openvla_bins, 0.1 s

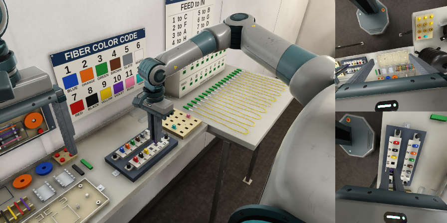R -44 94 844, 0 83 56, -77 -36 53, 11. L -231 99 404, 0 83 56, -65 43 -63, 128. Base. Camera 627, 0 -83 -56

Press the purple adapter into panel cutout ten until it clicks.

126 131 128 128 128 128 1 128 128 128 128 128 128 255 128 128 128
